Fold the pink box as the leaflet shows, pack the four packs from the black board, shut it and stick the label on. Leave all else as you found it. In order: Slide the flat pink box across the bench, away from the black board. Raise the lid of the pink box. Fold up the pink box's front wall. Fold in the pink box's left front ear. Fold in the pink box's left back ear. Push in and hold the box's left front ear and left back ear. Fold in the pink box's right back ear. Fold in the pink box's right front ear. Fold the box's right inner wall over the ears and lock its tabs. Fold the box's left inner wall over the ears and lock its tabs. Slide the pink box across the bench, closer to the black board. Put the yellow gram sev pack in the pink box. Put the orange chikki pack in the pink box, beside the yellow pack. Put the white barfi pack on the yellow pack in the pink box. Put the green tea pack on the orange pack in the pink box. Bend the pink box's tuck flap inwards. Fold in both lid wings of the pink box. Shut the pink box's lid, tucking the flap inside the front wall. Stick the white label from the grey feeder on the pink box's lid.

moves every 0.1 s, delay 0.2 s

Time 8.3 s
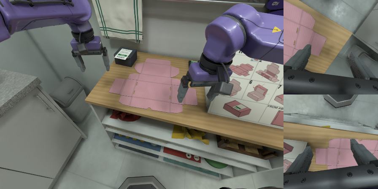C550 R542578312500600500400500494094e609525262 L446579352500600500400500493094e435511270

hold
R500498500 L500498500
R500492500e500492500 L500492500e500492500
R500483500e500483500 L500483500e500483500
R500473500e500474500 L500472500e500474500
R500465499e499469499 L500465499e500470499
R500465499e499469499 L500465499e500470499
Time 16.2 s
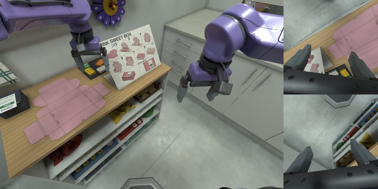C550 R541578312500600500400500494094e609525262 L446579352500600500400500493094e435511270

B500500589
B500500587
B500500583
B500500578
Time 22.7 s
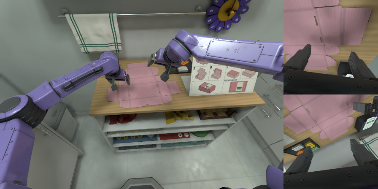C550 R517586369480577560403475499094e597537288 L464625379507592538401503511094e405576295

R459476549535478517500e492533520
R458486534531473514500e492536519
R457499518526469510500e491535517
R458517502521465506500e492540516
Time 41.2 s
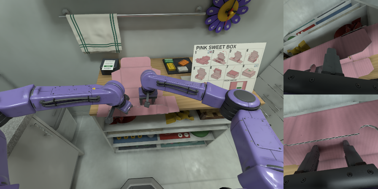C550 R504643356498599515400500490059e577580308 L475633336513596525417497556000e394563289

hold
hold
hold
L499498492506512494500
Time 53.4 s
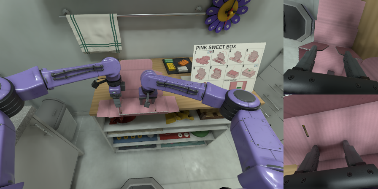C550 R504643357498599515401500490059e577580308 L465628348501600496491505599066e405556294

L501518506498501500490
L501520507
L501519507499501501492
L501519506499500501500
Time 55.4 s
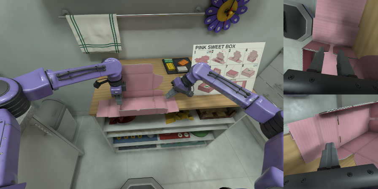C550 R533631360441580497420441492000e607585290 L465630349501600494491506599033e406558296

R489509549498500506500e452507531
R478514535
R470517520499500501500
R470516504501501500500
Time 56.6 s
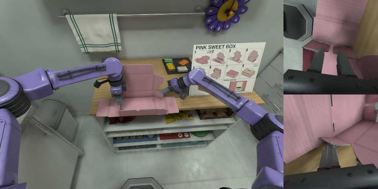C550 R525636368431571514428432486000e604591291 L466630349501600494492506599033e406558296

R476501480510505486500
R473501485507505481500
R471501490506505477500
R470502497504506475500e468491533
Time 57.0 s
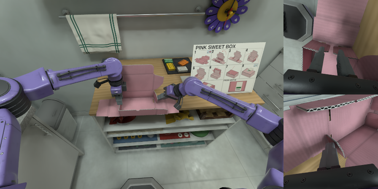C550 R519636359441575529419444482000e611589285 L466630349501600494492506599033e406558296

R470502504503506474500e460492537
R471502510502506476500
R473502515501505478500
R477502517500504481500
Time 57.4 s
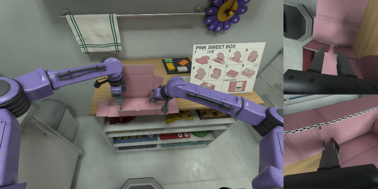C550 R511636357464586536407467485000e604585293 L466630349501600494492506599033e406558296

R482502518500503485500
R488502514500502490500
hold
hold
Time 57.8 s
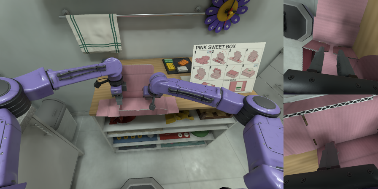C550 R504636361483591538402486489000e589582303 L466630349501600494492506599033e407558296

hold
hold
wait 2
R499504504
R498505506
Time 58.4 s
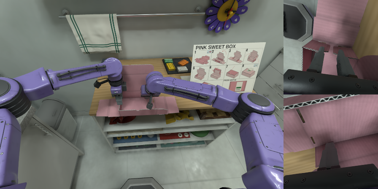C550 R503636362486591539401489490000e586581305 L466630349501600494492506599033e406558296

R498506507
hold
hold
hold
hold
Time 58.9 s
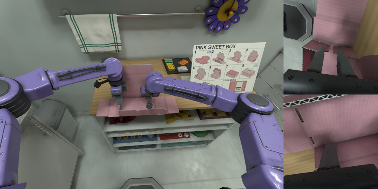C550 R503636362486591539401489490000e585581305 L466630349501600494492506599033e406558296

R501487497497500500500e504495499
R504472490495500501500e510488497
R512463478493500501500e520481493
R520467467492500502500e529483487
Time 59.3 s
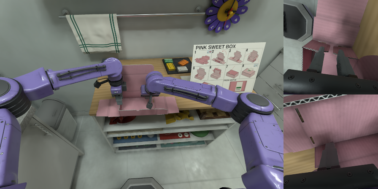C550 R503635362486592538401489490000e585581305 L466630349501600494492506599033e406558296

R532479455491500502500e541487478
R540489446490500502500e548492470
R545499441489500502500
R545505442489499502500
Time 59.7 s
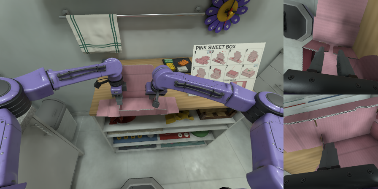C550 R510625351484594531401486491000e593577302 L466631349501600494492506599033e407559296

R536518453491499501500
R526530467
R515538485495500500500e515514483
R509538502e503515494
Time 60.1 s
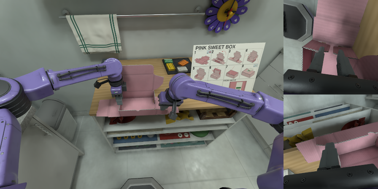C550 R523626333481596522402483491000e609575290 L466631349501600494492506599033e406559296

R505528518497500499500e497513502
R503517529497500498500
R499508535496500498500
R495503537495500497500
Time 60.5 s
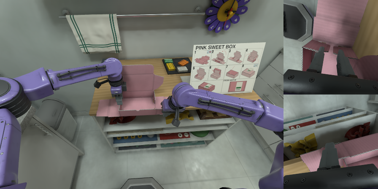C550 R526636333482596519402483492000e612579287 L466630349501600494492506599033e406559296

R488501536495500497500
R482500534495500497500
R475500528495500497500e467501526
R470500523495500497500
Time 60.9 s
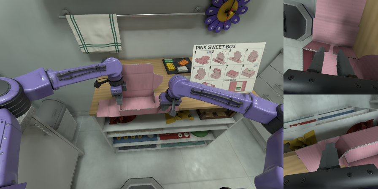C550 R525637342484598514401485492000e606579292 L466630350501600494491506599033e406558296

R466501515495500497500
R464501507496500498500
R465502498497500498500
R467503491e478501511
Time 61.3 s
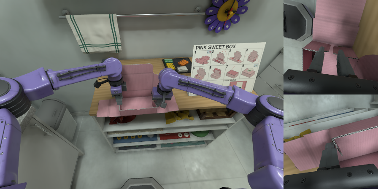C550 R516636348488599509401488493000e595579300 L465630349501600494491506599033e406558296

R473503488
R479503487499500500500
R487503491
R493502496
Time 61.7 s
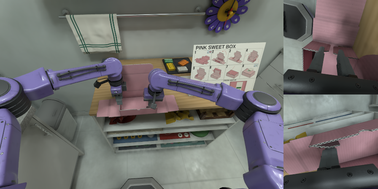C550 R506637345489599507401490493000e587578304 L466630349501600494491506599033e407558296

R497502500
hold
hold
R500489502
R503476503500500501500
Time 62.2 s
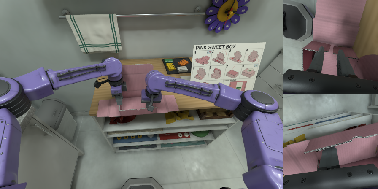C550 R504637343489599507401489493000e586578305 L466630349501600494491507599033e406558296

R512468504500500504500e517487493
R523470506501499508500e530494485
R538480508501499513500e546505473
R550489510502499517500e557511461
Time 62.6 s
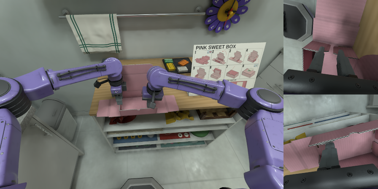C550 R505631343488599507401488493000e588575304 L466630349501600494491507599033e407558296

R560500509503499520500e563514449
R565508507504498522500e563515439
R566516503504498523500e557513434
R566522499504498523500e549509432
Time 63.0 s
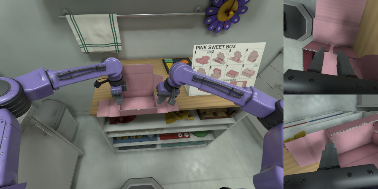C550 R521625345469595510405470491000e604577294 L466630349501600494491506599033e407558296

R562528497504499523500e540505434
R558533495504499521500
R550537497504499518500
R540540499503499514500
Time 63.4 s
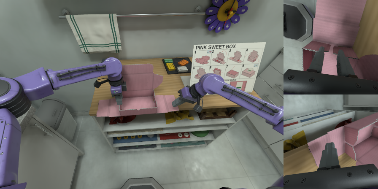C550 R541632344446583513416447488000e620581274 L466630349501600494491506599033e406558296

R527543502502499509500
R516544504501499505500
R507534504
R502521503500500501500
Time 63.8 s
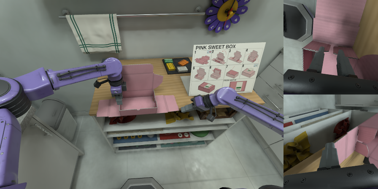C550 R553642343435574515424436485000e625581263 L465630349501600494491506599033e406559296

R500509503
hold
hold
hold
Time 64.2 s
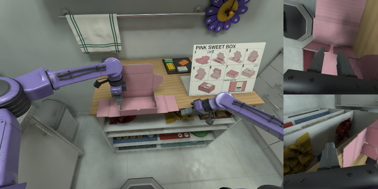C550 R555650343433572515426434485000e625583263 L466630349501600494491506599033e407558296

hold
hold
R499501503
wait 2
R489499502
R479495502499500501500
R474485502499499502500
R476475502499499504500
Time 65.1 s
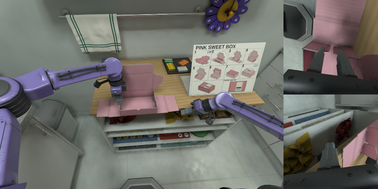C550 R554650343433573515426435485000e625583263 L466630349501600494491506599033e406558296

R479467502499499505500
R476462502498498506500e500499501
R474462503497498506500e498498506
R473463505496498505510e496500510
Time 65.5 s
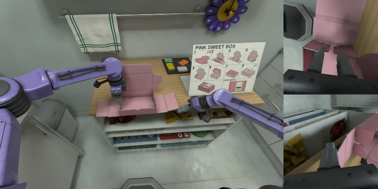C550 R548643342431571514428432485000e624582264 L465630350501600494491506599033e406558296

R469467508496498504509e493502516
R466473511495498503533
R462480513495498502500
R460488514495498501536
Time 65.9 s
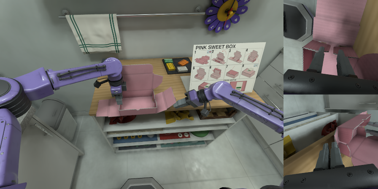C550 R540631343426567511432428486008e624582267 L465630350501600494491506599033e406558296

R457495513495498500500
R457502511495498500508
R458506509496498501500
R462508507496499501493
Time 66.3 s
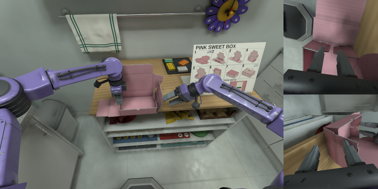C550 R527625346425566505434426488067e619584276 L466630349501600494491506599033e406558296

R467507507497499499500e482508520
R472505508497500497500
R480503508
R488503506499500497500
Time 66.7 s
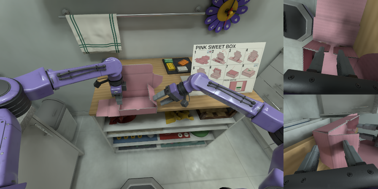C550 R516627347425566501434426490059e612586284 L465630350501600494491506599033e406558296

hold
R498502503500500499494
R498502503
hold
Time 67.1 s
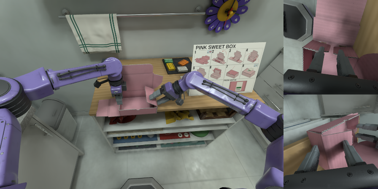C550 R512627348427568500432427490059e609586287 L466630349501600494491506599033e407558296

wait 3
R495506503500501489500
R493509504501501478500
R491512505502502468500e475478528
R492513507502502464497e469476531
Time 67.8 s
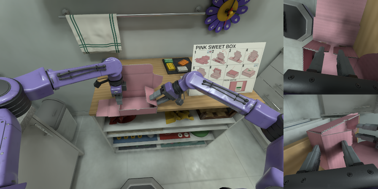C550 R512627348428569500431428490053e609586288 L466630350501600494491506599033e406558296

R495515508502502463500e463476532
R496517509502502465497e459478531
R498519509501502467500
R499521509501502471496
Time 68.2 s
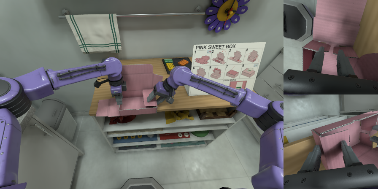C550 R510630349456590503411456490050e600579297 L465630350501600494491506599033e406558296

R501522508501501476500
R501523507501501481500
R502524505501500487500
R503522504501500491496
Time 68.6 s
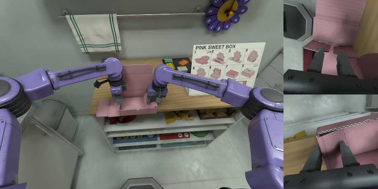C550 R510635350487599504401487491044e588573304 L466630350501600494491506599033e407559296

R504517503e495507502
R505512504500500498488
R506507504
R505504503499500500490
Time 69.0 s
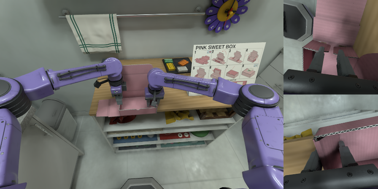C550 R511641351499600506400500491041e583573306 L466630350501600494491506599033e406559296

R507503503
R506503503500500498490
R505504503500501498490
R503504503500501498491
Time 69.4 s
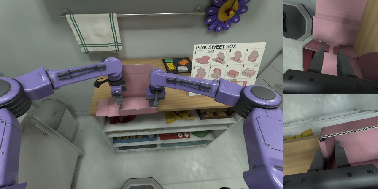C550 R513641351498600505400498491023e585573306 L466630350501600494491507599033e407558296

hold
hold
hold
R501504502499500498494
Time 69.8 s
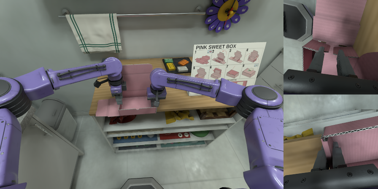C550 R514641351498600506400499491014e586573305 L466630350501600494491507599033e407558296

R500504502499500499510
R499504502499500500507
hold
hold
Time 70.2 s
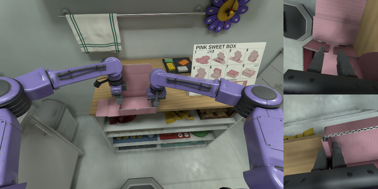C550 R514641351500600506400500491024e585573305 L466630350501600494491507599033e407558296

R500501503500501500488
R501501503
hold
hold
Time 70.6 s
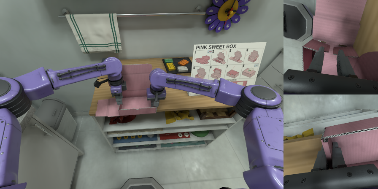C550 R514641351499600505400500491013e585573305 L466630350501600494491507599034e407558296

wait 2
R501506503500500500505
R501510503
R501513503
R501516503
R501518503
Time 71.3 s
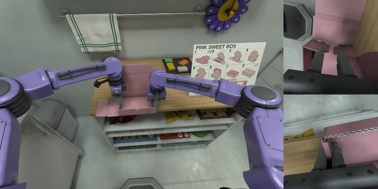C550 R514641351499600506400500491013e585573306 L466630350501600494491506599033e407558296

R501519502
L498515501
R501517502
R501516502498501499505
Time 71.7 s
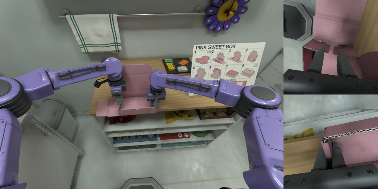C550 R514642352499600507400499491014e585574306 L466630350501600494491506599034e407559297

hold
hold
hold
hold
